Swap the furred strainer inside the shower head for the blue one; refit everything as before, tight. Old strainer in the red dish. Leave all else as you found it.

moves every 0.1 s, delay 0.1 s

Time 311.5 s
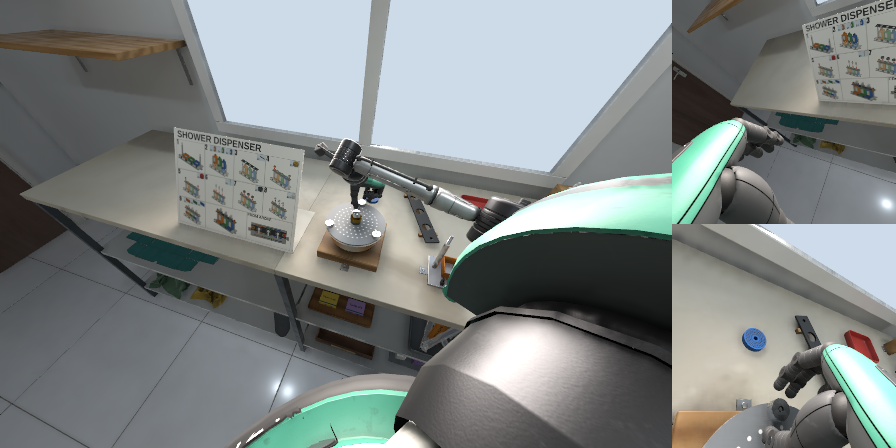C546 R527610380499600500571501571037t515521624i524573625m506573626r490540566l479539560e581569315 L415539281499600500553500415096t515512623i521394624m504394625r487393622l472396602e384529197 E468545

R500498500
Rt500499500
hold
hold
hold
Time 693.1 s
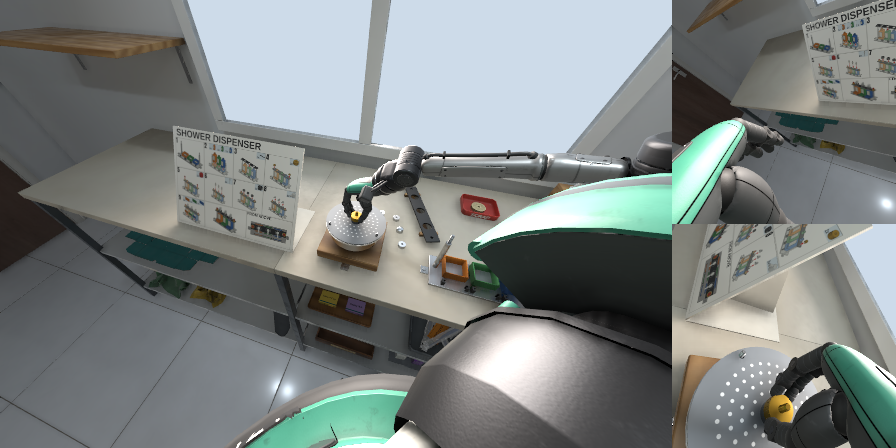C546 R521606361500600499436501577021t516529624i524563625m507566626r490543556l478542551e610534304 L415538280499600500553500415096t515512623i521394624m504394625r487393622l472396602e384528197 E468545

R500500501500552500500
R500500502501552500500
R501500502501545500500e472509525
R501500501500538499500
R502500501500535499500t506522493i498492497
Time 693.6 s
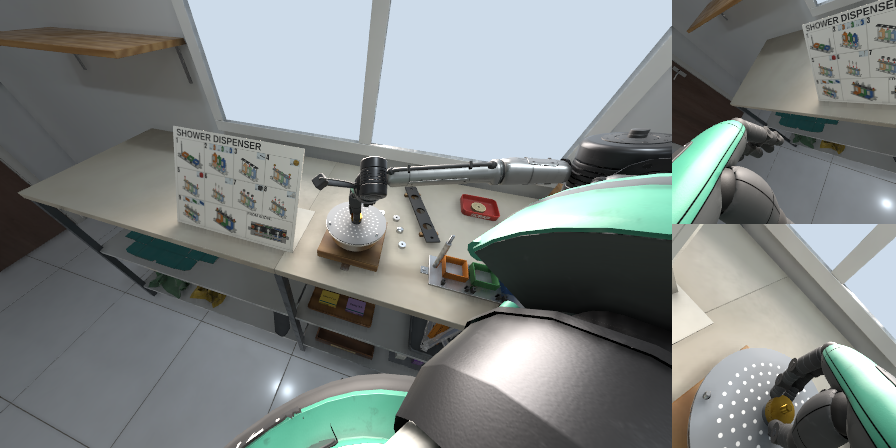C546 R521606361499600500511500599021t512529624i524561625m507567626r490543556l478542551e601539313 L415539280499600500553500415096t515512623i521394624m504394625r487393622l472396602e385529197 E468545

R502500501500535500500
R502500500500535500500
R502500500499535500500t508522493
R503500500499535499500
R503499499499529499500t512522493m498485494
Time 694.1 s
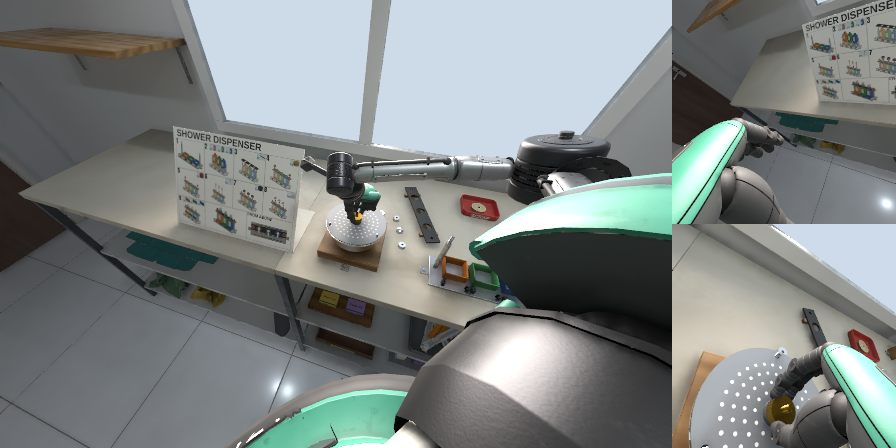C546 R520606361499600500565500576020t508529624i524560625m508568626r490543556l478542551e588544321 L415539280499600500553500415096t515512623i521394624m504394625r487393622l472396602e385528197 E468545

R503499498499517499500
Rt516523493i498494498m498484494
hold
Rt517523493
Rt514518495i498494498m499487495
R502499499t506507499i499498499m499495498
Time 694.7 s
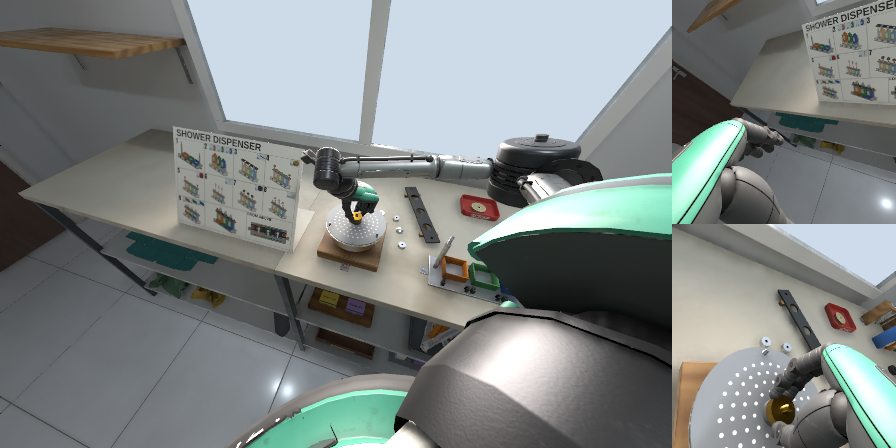C546 R521606361501600500579500562020t508529624i525560625m507568626r490543556l478542551e582546324 L415539280499600500553500415096t515512623i521394624m504394625r487393622l472396602e385528197 E468545

R501498499t499500500i500501500m500501500
R501498499500501501500t500499500
R501497499t500498500i500502500m500502500
R501488499t501498500i500502500m500502500
R501477499499499500500t502495500i499506500m500504500r500499501l500500501
R510473498499493500500t504493500i499511500m500506499r500498504
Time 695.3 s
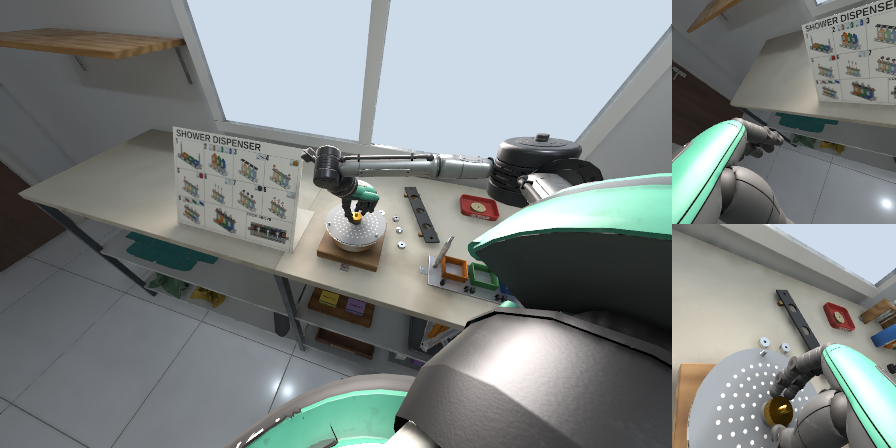C546 R520604362500600500579500561026t507526624i526563625m507571626r490543556l478542551e582546324 L415539280499600500553500415096t515512623i521394624m504394625r487393622l472396602e384528197 E468545

R521476497500487500500t505495500i499509500m500503499r500499503l501498505
R533484496500483500500t505497500m500500499r500499506l500499503
R539492496500481500500t504499500r500499505l500499502
R542500496500481500500r500500504l501498503
R542505495500482500500r500500502l501499504
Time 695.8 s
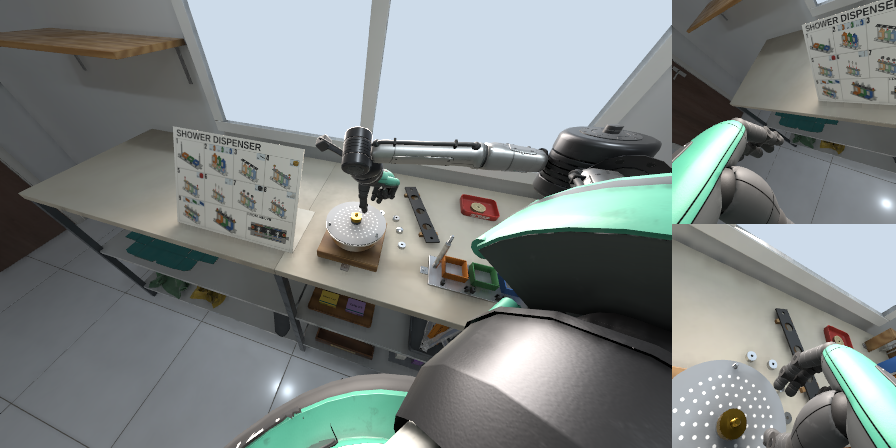C546 R532595360500600500564500577040t514520624i524573625m507575625r490541563l478540555e597539316 L415539280499600500553500415096t515512623i521394624m504394625r487393622l472396602e384528197 E468545

R540510495500482500500r500500502l501499503
R538514495499482500500
R533521495500482500500l500500501
R527529496500482500500r500500501e516489471
R518536498500481500500e510495481
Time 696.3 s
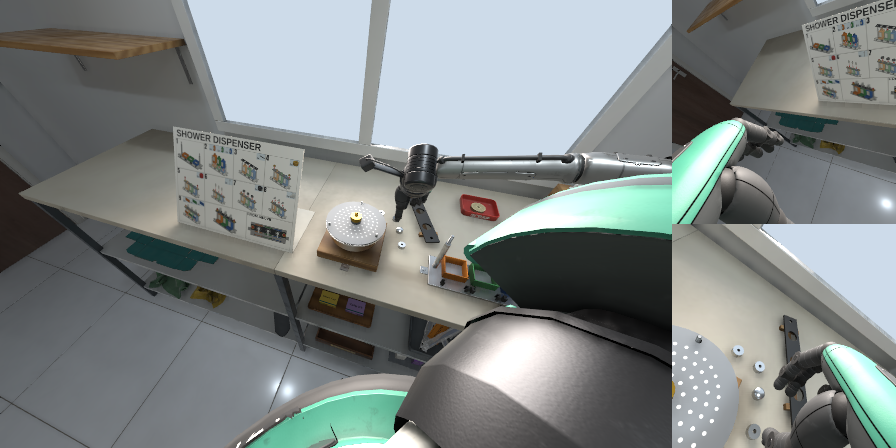C546 R551601358500600500537500593040t515520624i524573625m507574625r490541565l479539559e615529295 L415539280499600500553500415096t515512623i521394624m504394625r487393622l472396602e384528197 E468545

R513539500500482500500
R509540498500482500500
R506537498500482501500
R504525498500488501500
hold
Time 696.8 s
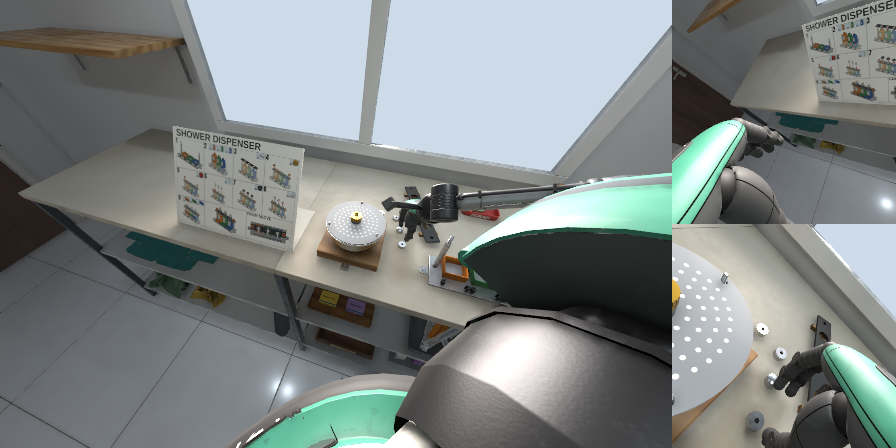C546 R558621357500600500503500600040t515520624i524573625m507574625r490541566l479539560e618528291 L415539280499600500553500415096t515512623i521394624m504394625r487393622l472396602e384528197 E468545

hold
R499499500500500500500
hold
hold
R499511500i499501500
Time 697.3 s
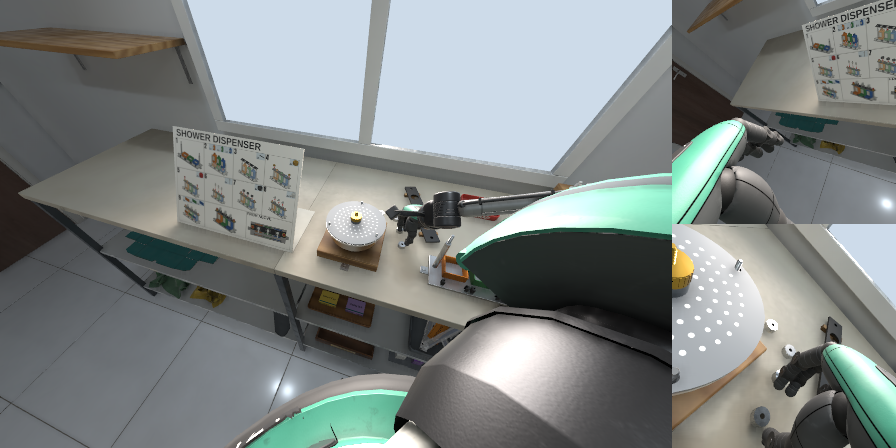C546 R558622357500600500501500600040t515520624i524573625m507574625r490541566l479539560e618528291 L415539280499600500553500415096t515512623i521394624m504394625r487393622l472396602e384528197 E468545

R498522498t501506499i499498500m499497499r500500499l500500499
R498526498t500502500i500499500m500498500r500499500l500501500
R499521499t501504500i500499500m500498500
R500512500t501511498i500495499m500495499r500500498l500500498
R501504500t500500501i500500501m500499500r500501500l500499500
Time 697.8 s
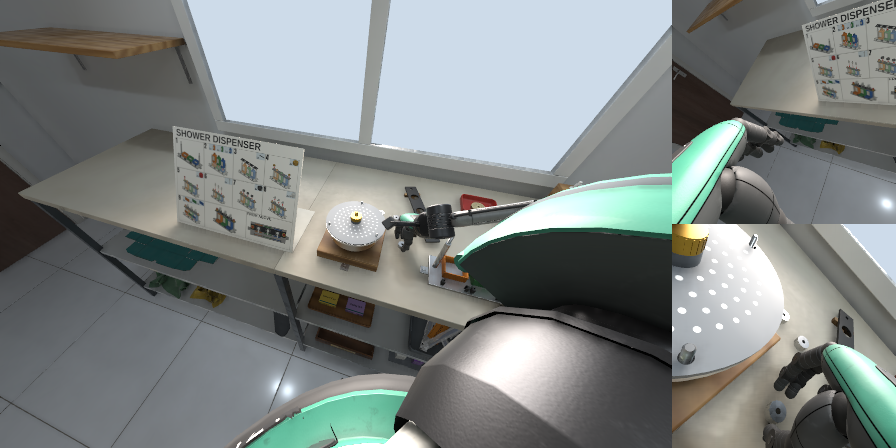C546 R558631357500600500501500600035t515523624i524572625m507572625r490540566l479539559e615531295 L415539280499600500553500415096t515512623i521394624m504394625r487393622l472396602e384528197 E468545

Rt500506499i500496500m500496499r500501499l500500499
Rt499494501i500501500m500502501r500500501l501500501
Ri500501500
hold
R500501500
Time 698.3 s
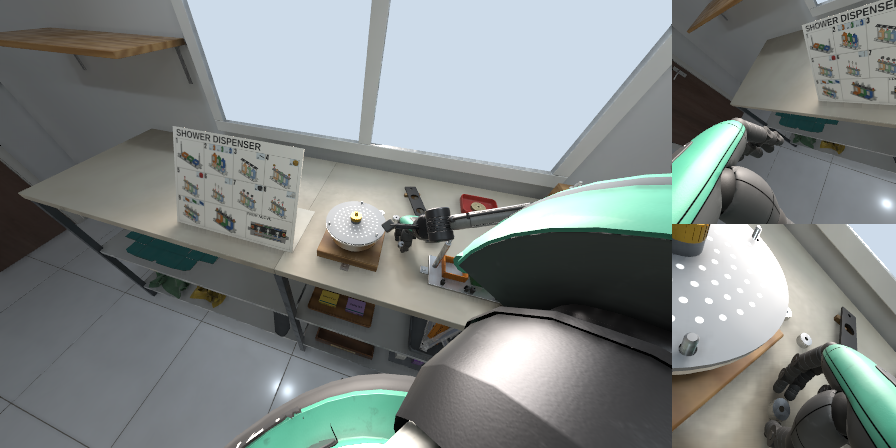C546 R558632357500600500501500600031t515525624i524570625m506571625r490540566l479539559e615531296 L415539280499600500553500415096t515512623i521394624m504394625r487393622l472396602e384528197 E468545

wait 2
Rt500502500i500498500m500498500
R500500499t500505500i500495500m500495500
hold
R500500499t500504500i500495500m500495500
Rt500503500i500495500m500495500
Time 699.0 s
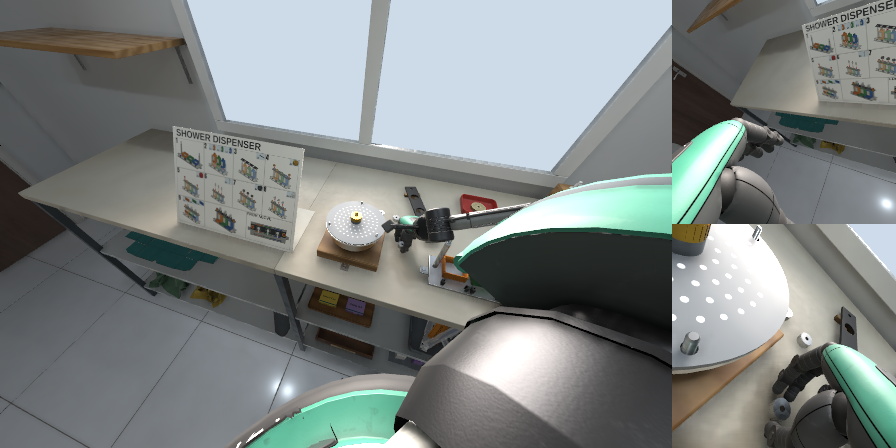C546 R558632357500600500501500600026t515527624i524567625m506567625r490540566l479539559e615531295 L415539280499600500553500415096t515512623i521394624m504394625r487393622l472396602e384528197 E468545

Rt500503500i500495500m500495500
Rt500503500i500495500m500495500
Rt500504500i500495500m500495500
Rt500499500i500495500m500501500
Ri500495500m500501500
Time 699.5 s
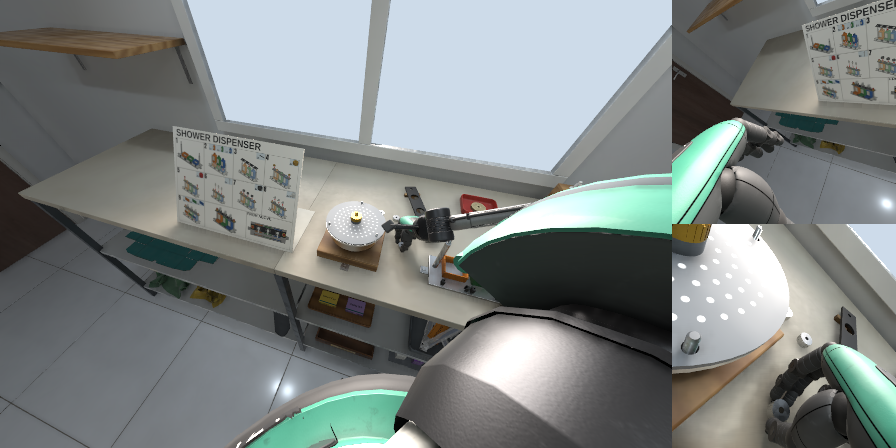C546 R558632357500600500501500600016t515530624i524560626m506561626r490540566l479539559e615531295 L415539280499600500553500415096t515512623i521394624m504394625r487393622l472396602e384528197 E468545

Rt500502500i500499500m500498500
Rt501511497i499497498m500494498r500500499l500500499
Rt502518495i498494498m499491497r500500497l500500498
R500497500t502522493i498491497m499490496l500500497
R500492500r500500497
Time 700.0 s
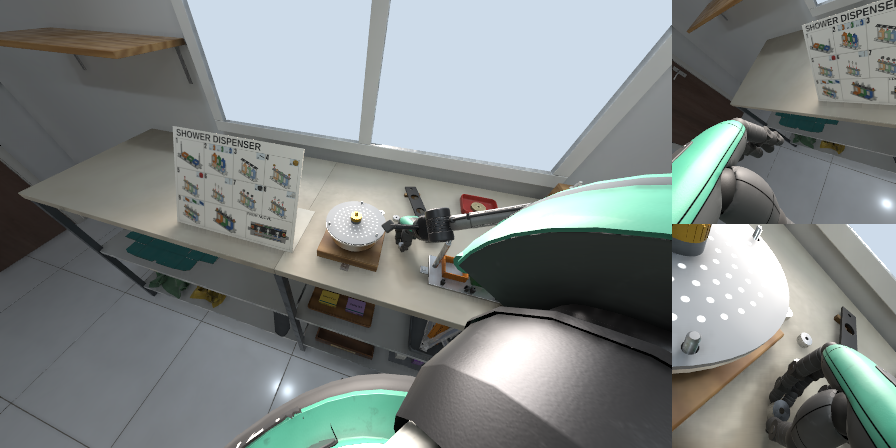C546 R558632357500600500501500600014t515531624i524558625m506561626r490540565l479539558e615531295 L415539280499600500553500415096t515512623i521394624m504394625r487393622l472396602e384528197 E468545

R500482500501496500500i499490496m500489495r500500497l501501498
R499471500501489500500r500500497l501501498
R497464499500483500500i498491496r500500497l501501498
R495462498500481500500r500500497l500500498
R492462497500480500500e507484479
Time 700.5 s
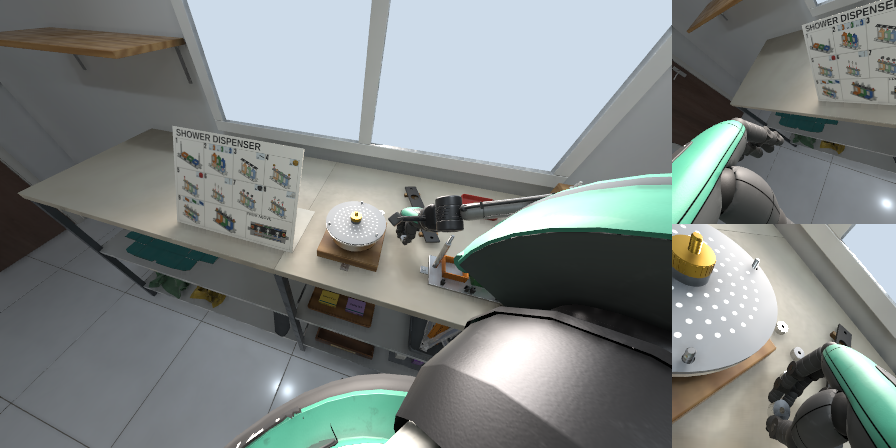C546 R557622356500600500488500599012t515532624i524557625m507561626r490540560l479540554e618526289 L415539280499600500553500415096t515512623i521394624m504394625r487393622l472396602e384528197 E468545

R490463497500480500500r499501498l500500498e506486481
R488465496500481500500e503486486
R486467494500481500500
R480474491500481500500r500501499l500501499
R473483489500480501500
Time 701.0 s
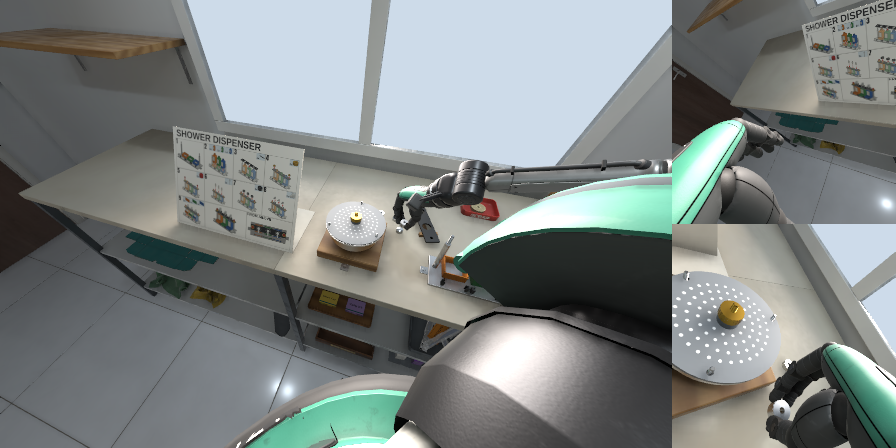C546 R551603354501600500453500588012t515532624i524557625m507561626r490541557l479540552e620518281 L415539280499600500553500415096t515512623i521394624m504394625r487393622l472396602e384528197 E468545

R467493487500480501500
R465499486499480500500r500501499l500501499
R470506488500481500500
R480514492500481500500
R490515496500485500500
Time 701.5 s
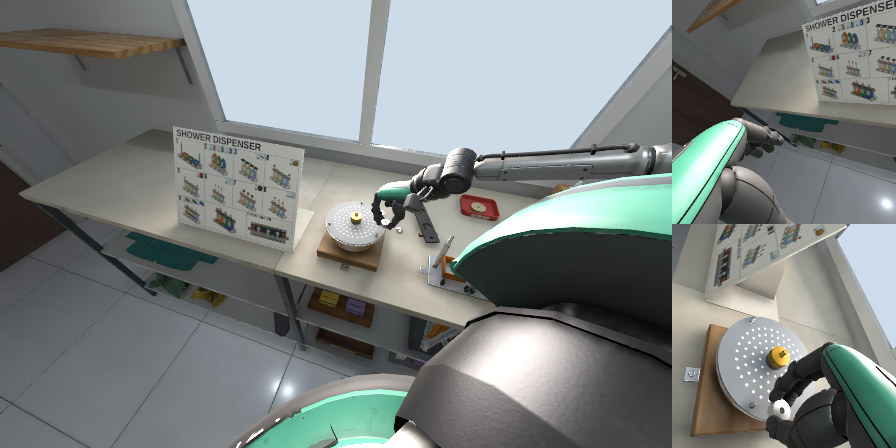C546 R537600348500600500428500569012t515532624i524557625m507561626r490542556l478542551e619519286 L415539280499600500553500415096t515512623i521394624m504394625r487393622l472396602e384528197 E468545

R496508498
hold
hold
hold
R499501499
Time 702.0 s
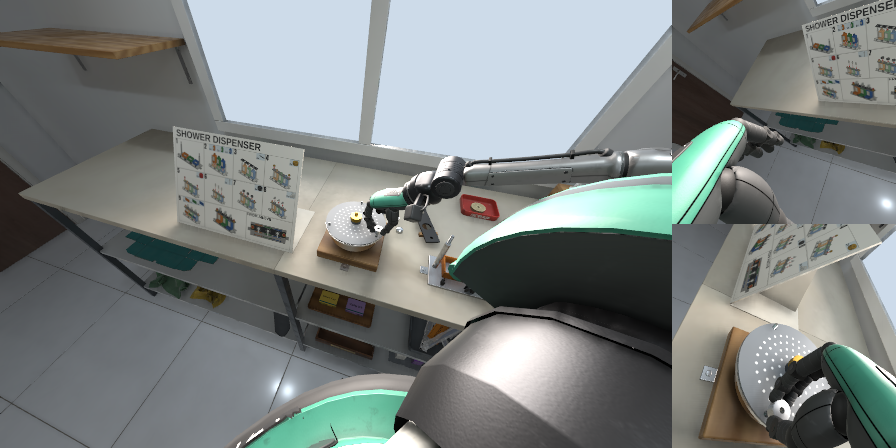C546 R534604347500600500419500559012t515532624i524557625m507561626r490542556l478542551e617521289 L415539280499600500553500415096t515512623i521394624m504394625r487393622l472396602e384528197 E468545

R499502499
R499504499
R500506500
R500508500
R500509500
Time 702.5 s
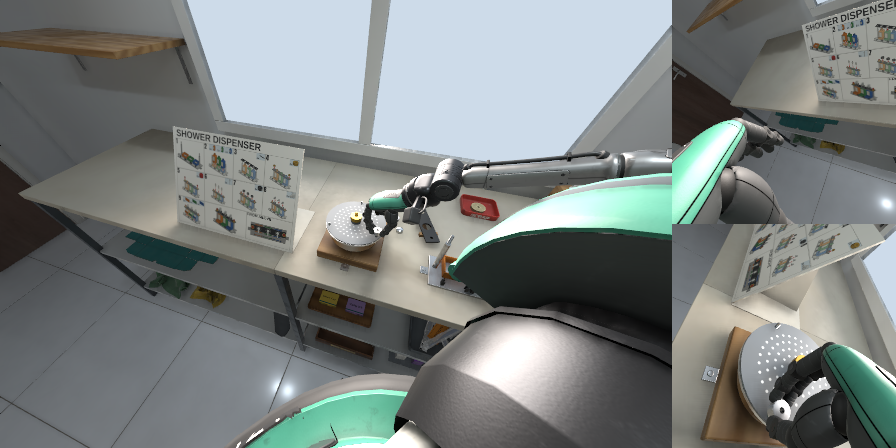C546 R534606346500600500419500559012t515532624i524557625m507561626r490542556l478542550e617522290 L415539280499600500553500415096t515512623i521394624m504394625r487393622l472396602e384528197 E468545

R500506500i499492497m499488494r500501500
R500503500500499500500
R501501500
hold
hold
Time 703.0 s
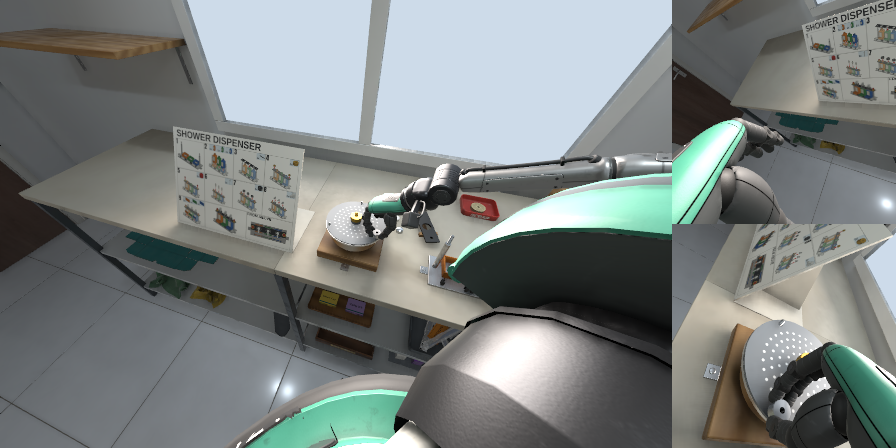C546 R534608347500600500419500558012t515532624i524557625m507560625r490543556l478542550e617523291 L415539280499600500553500415096t515512623i521394624m504394625r487393622l472396602e384528197 E468545

R501501500500492500500
R501501500500483500500t501521493
R502501500500475499500
R502501501500470499500
R502501501500462499500
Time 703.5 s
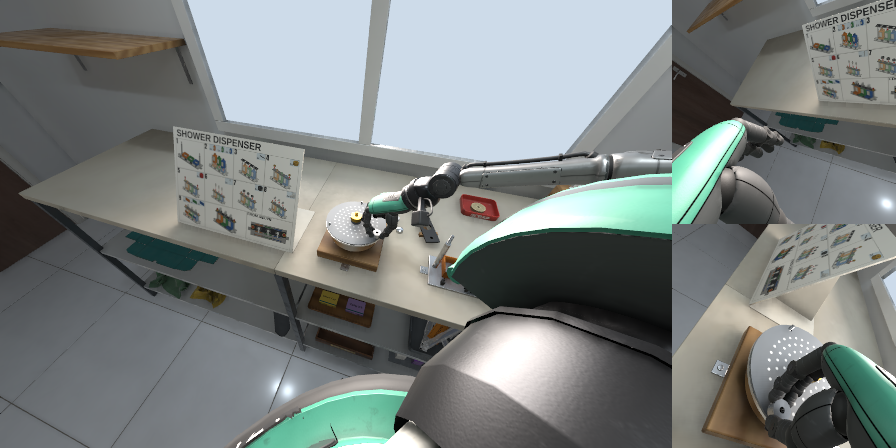C546 R534608346500600500409500541011t517532624i525557625m506560625r490543556l478542550e617523292 L415539280499600500553500415096t515512623i521394624m504394625r487393622l472396602e384528197 E468545

R502501501499454500500t496519493i497491497
R502501500499449500500
R501501499499447500500t490517494i497488496
R502500498499447500500t486516494i497486495m500491496
R502500497499447499500t485517493
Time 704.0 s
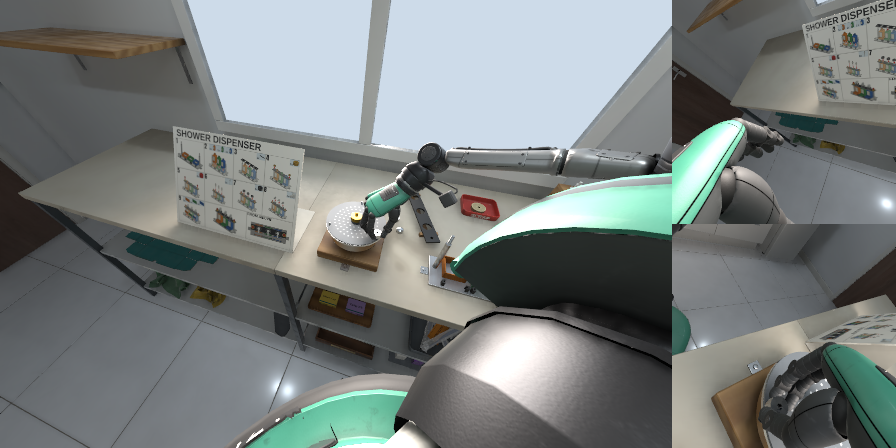C546 R534608347500600501406500467010t525535624i524561626m505557624r490543556l478542550e611533301 L415539280499600500553500415096t515512623i521394624m504394625r487393622l472396602e384528197 E468545

R503499497500447499500t485517493i497484494m501495497e470519530
R503499497500448499500
R504498497499469499500t483517493i497481493m502499499
R505498495499497499500
R507498496500527499500t500516495i496480493m500501501
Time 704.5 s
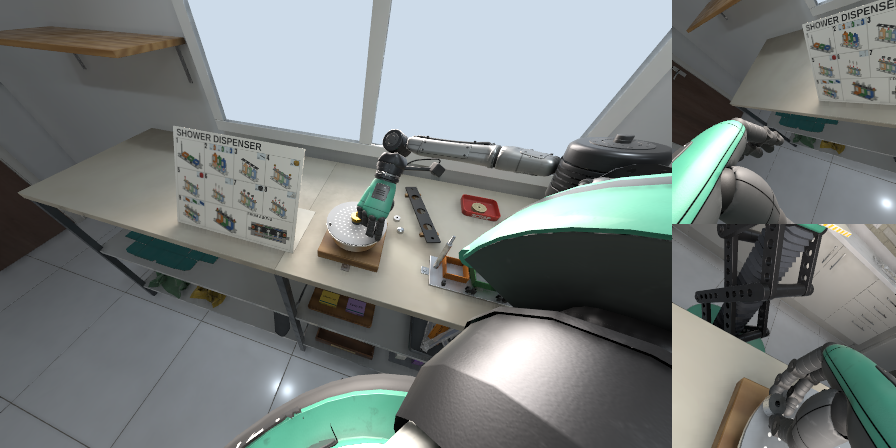C546 R534608347499600500458499409006t510536623i525562626m506552622r490543556l478542550e599542314 L415539280500600500553500415096t515512623i521394624m504394625r487393622l472396602e385528196 E468545

R508499498501546499500t511514496i496485495m500496499
R508499499500556500500
R507499499500559500500t512508498m500495498
R507500498500559500500
R507500498500557500500
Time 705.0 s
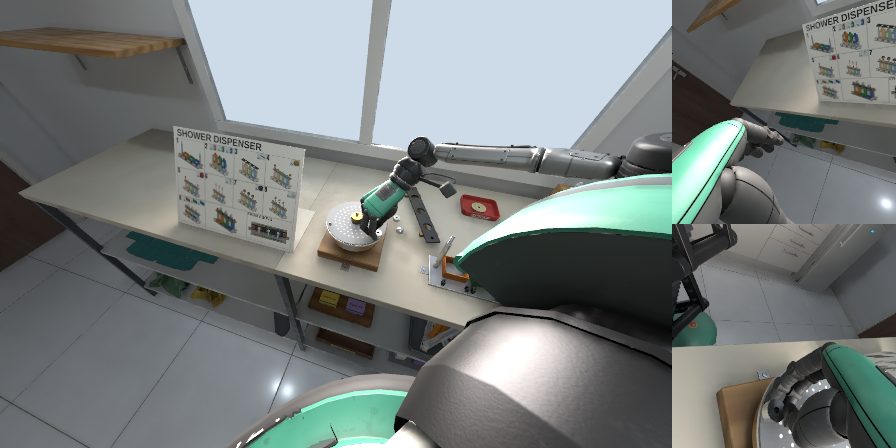C546 R534608347500600500408500460000t505550618i525557626m507555624r490543556l478542550e610534303 L415539280500600500553500415096t515512623i521394624m504394625r487393622l472396602e385528197 E468545

R506500497500550501500
R505500496500542501500
R504500495499536501500t511504499i496486495m499489495
R503500495499533500500e504490490
R502500494499531500500t511504500e504496492
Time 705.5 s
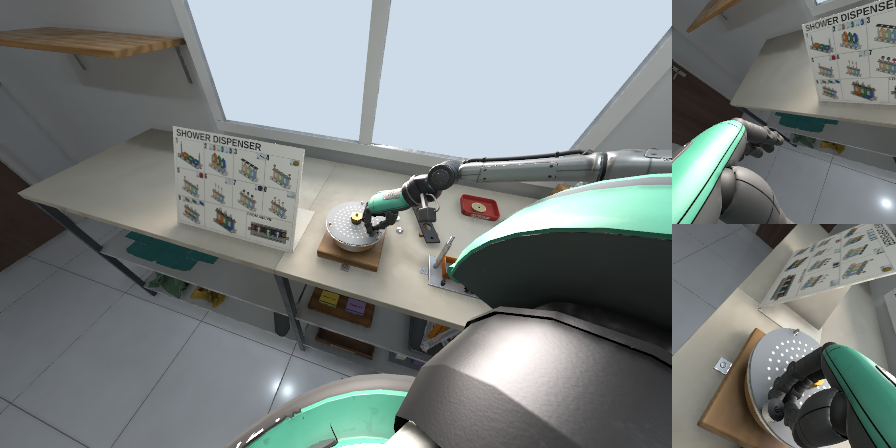C546 R534608347500600500408500540000t505551617i525558626m507557626r490543556l478542550e617523292 L415539280499600500553500415096t515512623i521394624m504394625r487393622l472396602e385528197 E468545

R501500494499532500500i497485495e504503494
R501500493499534500500
R500500493500540500500
R499500494500547500500t511505499i496485494m499488494
R498500495500552500500
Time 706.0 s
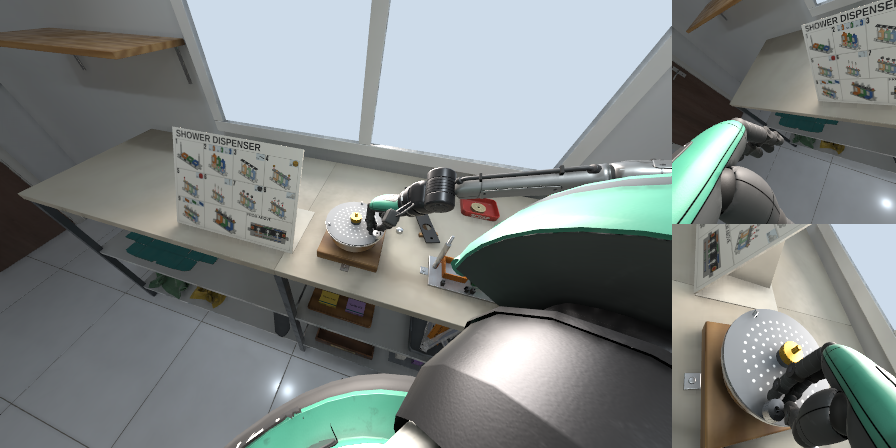C546 R535608347501600500446500584000t505551618i526557627m507557626r490543556l478542550e617525290 L415539280499600500553500415096t515512623i521394624m504394625r487393622l472396602e384528196 E468545

R498500495500556500500
R497500495500558500500m498487494
R496500496500559500500i495486495
R496500497500559500500
R496500498500559500500t512506499e459526535
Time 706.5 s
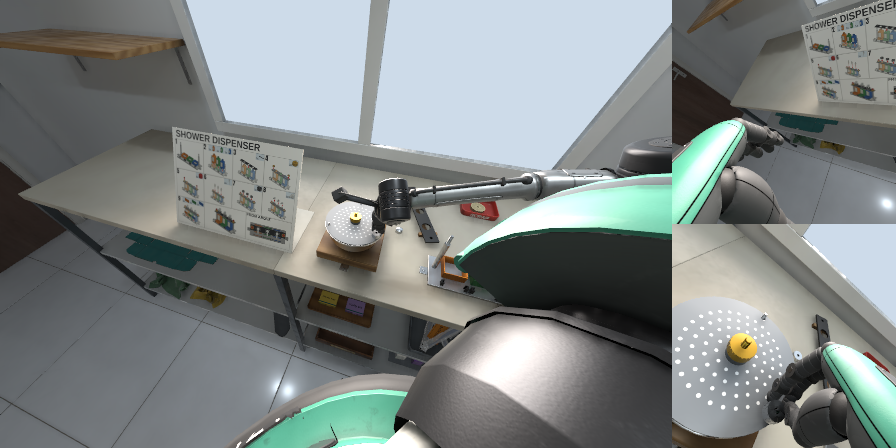C546 R535608348500600500538500592000t504551618i525556626m506556626r490543556l478542550e606538307 L415539280499600500553500415096t515512623i521394624m504394625r487393622l472396602e384529197 E468545

R496500498500550500500e464517527
R495500499500529500500i497486495
hold
hold
R495500500500500500500m499487494
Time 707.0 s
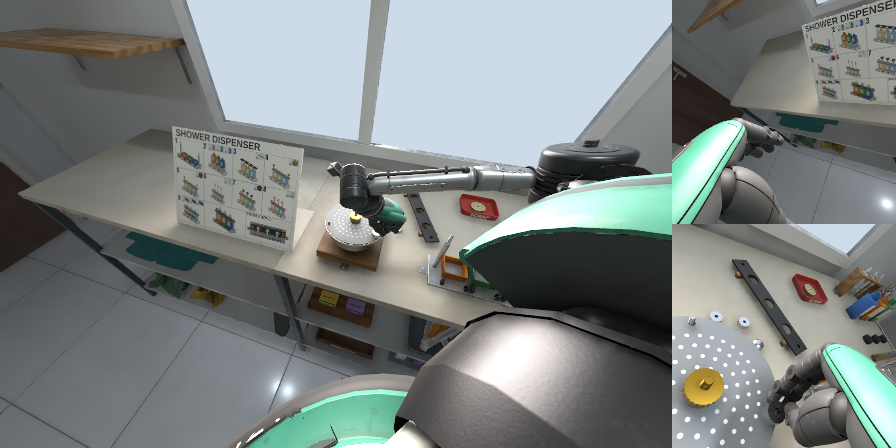C546 R535608347501600500587499549000t504551618i525555626m506556626r490543556l478542550e594545317 L415538280499600500553500415096t515512623i521394624m504394625r487393622l472396602e384528197 E468545

hold
hold
R497500500500498501500m500487493
R499500499500495501500t512501501i496491496m500491495r500499501l500499501
R499500499500489501500t509488504i499503499m501503497r499500504l501499503
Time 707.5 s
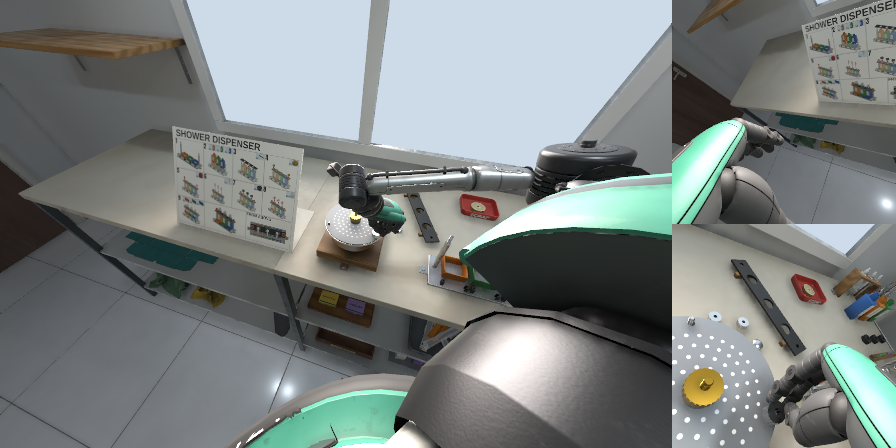C546 R535608347501600500587499550000t504551618i526555626m506556627r490543556l478542550e594545317 L415538280499600500553500415096t515512623i521394624m504394625r487393622l472396602e384528197 E468545

R498500499500480501500t507476506i500514500m500513499r500497508l501497506
R497500500500465501500t507474506i501515500m500513499r500498505l500498505
R496501500500450501500t509471506i499512499r500499503l500499503
R497502499500442500500t514477504i498504499m500504500r500500502l500500502
R499500499500441500500t507492501
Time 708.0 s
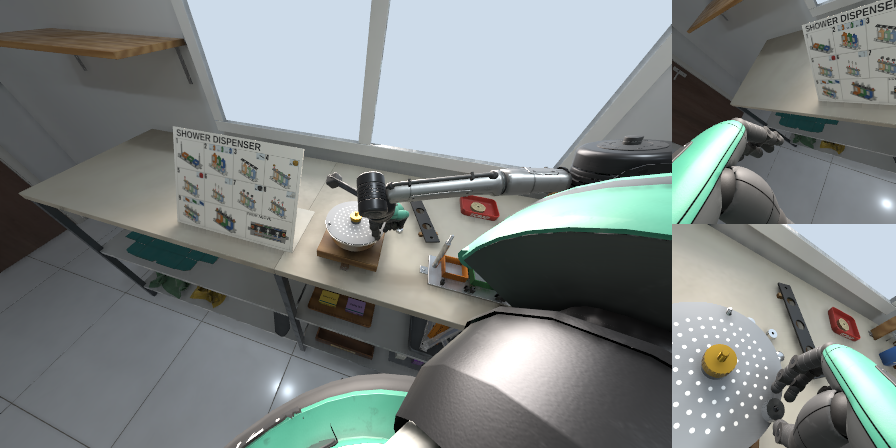C546 R535608347500600500556500583028t510526624i525570626m506569625r490540563l478539556e603540311 L415539280499600500553500415096t515512623i521394624m504394625r487393622l472396602e384528197 E468545

R501499498500441500500t501502500r500500502l501500502
R501498498500442501500t498506499r500500502
R501498498500446501500l500500502
R501498500500452501500l500500501
R500499501501458501500
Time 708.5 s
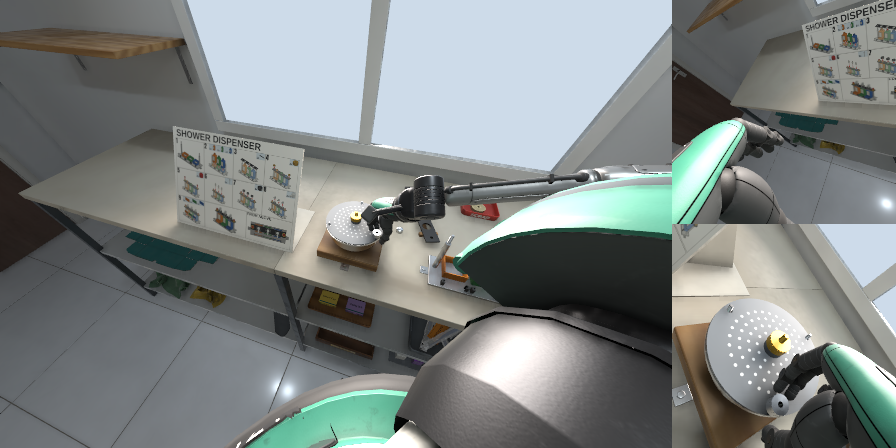C546 R535608346501600499461501592033t516522624i523570625m506570625r490540566l479539559e616526292 L415538280499600500553500415096t515512623i521394624m504394625r487393622l472396602e384528197 E468545

R501499502501464502500
R501499502501468501500
R501498502501470501500
R500499501500470500500
R500500501500466500500
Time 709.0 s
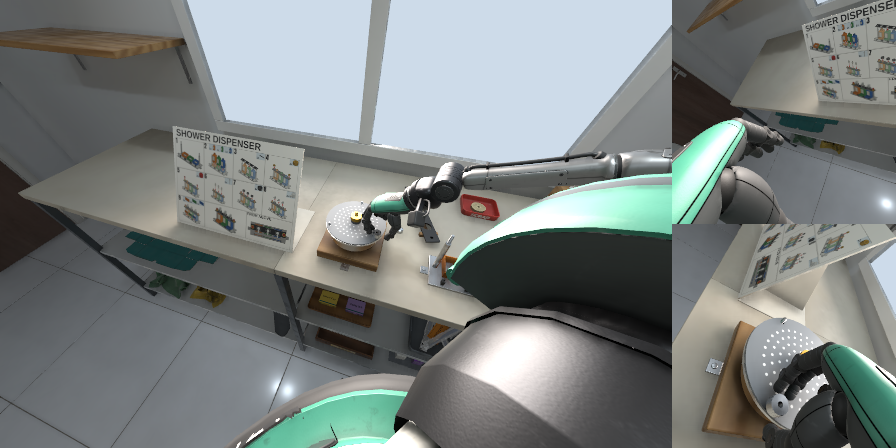C546 R535608346501600500414500551033t516523624i523570625m506570625r490540566l479539560e617521291 L415539280499600500553500415096t515512623i521394624m504394625r487393622l472396602e384528197 E468545

R500500500500460500500
R500500500500455500500
R499500500500449500500
R499500500499444500500
R499500500499442500500
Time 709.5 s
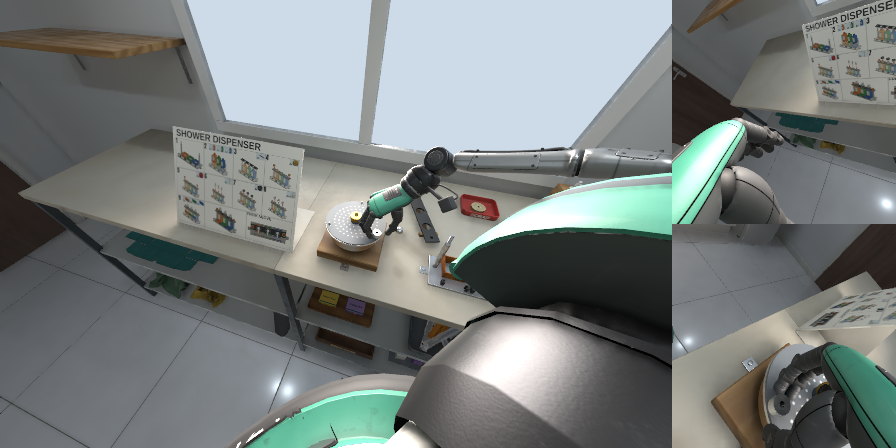C546 R535608347500600500402500482033t516523624i523570625m506570625r490540566l479539560e613530299 L415539280499600500553500415096t515512623i521394624m504394625r487393622l472396602e384528197 E468545

R499500501500441499500e468526535
R499500501500441499500
R499499501500441499500
R500500500500441498500
R500500501501441498500
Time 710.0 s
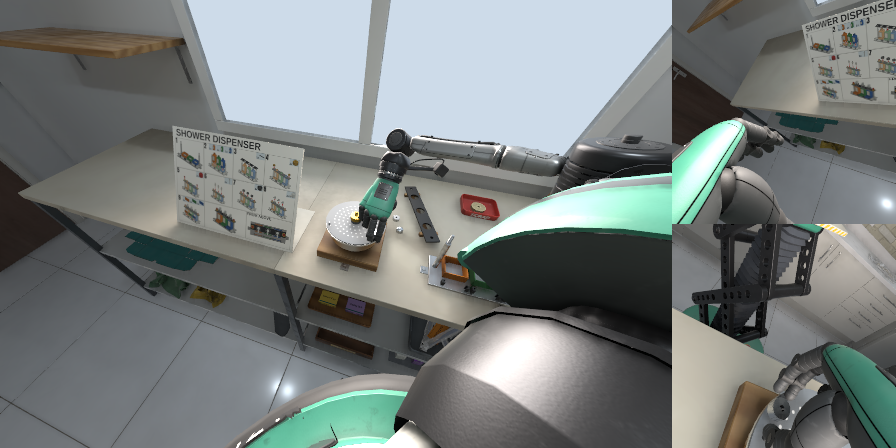C546 R535607347499600499463499407033t516523624i523570625m506570625r490540566l479539560e598542315 L415539280499600500553500415096t515512623i521394624m504394625r487393622l472396602e384528197 E468545

R499500501501441499500
R499500501500446499500e478503512
R500500500500465498500
R500500500
R501501500501498499500
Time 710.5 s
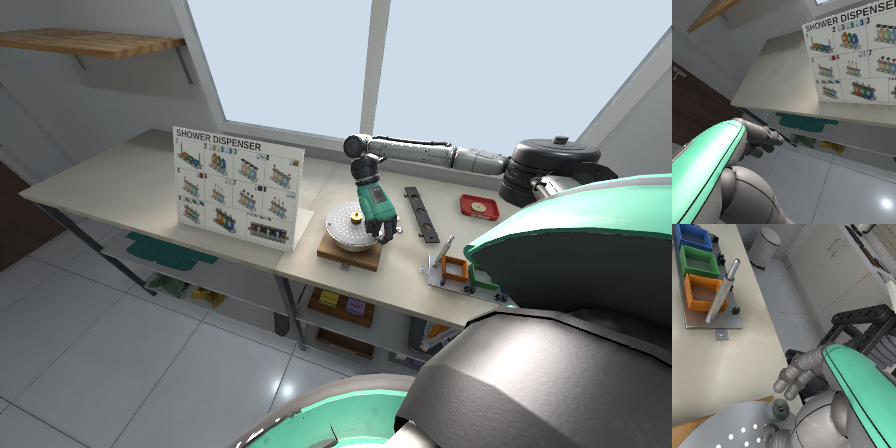C546 R535608347499600499550499413033t516523624i523570625m506570625r490540566l479539560e586546322 L415539280499600500553500415096t515512623i521394624m504394625r487393622l472396602e384528197 E468545

hold
hold
hold
Rt499502500i500497500m500497500
Rt499503500i500496500m500495500
Rt500503500i500496500m500495500
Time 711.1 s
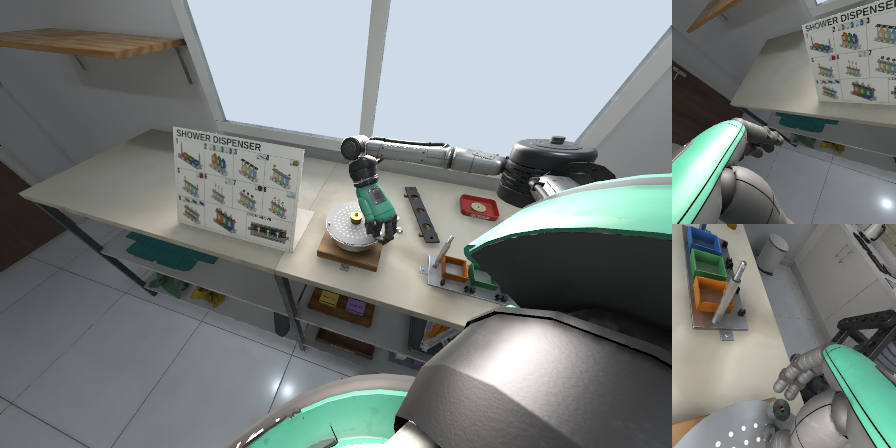C546 R535608347500600500552500414032t515523624i523570625m506570625r490540566l479539560e586546322 L415539280499600500553500415096t515512623i521394624m504394625r487393622l472396602e384528197 E468545

Rt500503500i500496500m500495500
Rt500503500i500496500m500495500
Rt500503500i500496500m500495500
Rt500503500i500495500m500498500
Rt500503500i500495500m500500499
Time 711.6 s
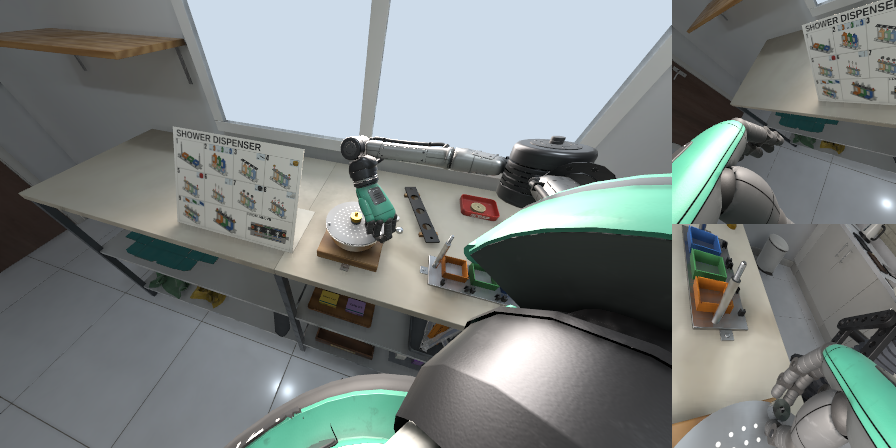C546 R535608347500600500551500414020t515528624i523563625m506563626r490540566l479539560e585546322 L415539280499600500553500415096t515512623i521394624m504394625r487393622l472396602e384528197 E468545

Rt500504500i500495500
Rt500504500i500495500
Rt500503499i500498499m500497499
Rt501510497i499495498m500493498r500500497l500501498
Rt502516494i498492496m500490496l501500497
Rt502517494i498491496r500500497l501501497
